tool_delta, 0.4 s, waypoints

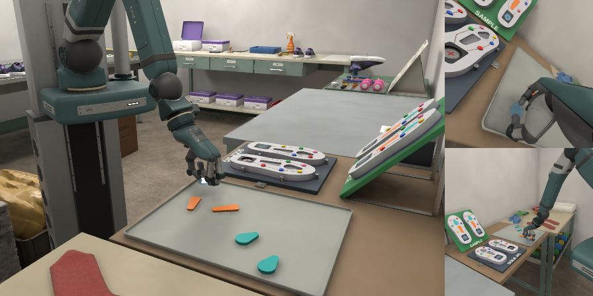R -42 367 779, -3 100 3, 74 5 -67, 13, tips 17 26 107, 17 66 108, 6 43 68. Camera 388, 0 34 94, 100 0 0

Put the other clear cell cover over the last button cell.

R580497475500499481497t500502499i500496499m500500500
